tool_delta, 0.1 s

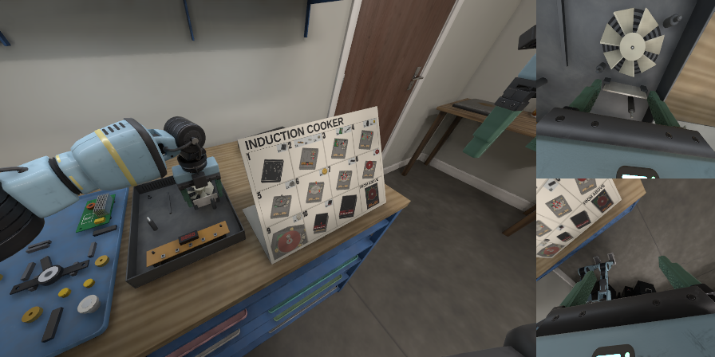R 380 144 248, 0 100 0, 99 0 13, 110. L -193 400 379, 0 100 0, 89 0 46, 81. Base. Camera 1299, 0 65 76, 100 0 0

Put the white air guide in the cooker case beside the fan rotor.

R500500500 L500500500500500500501 B500500500
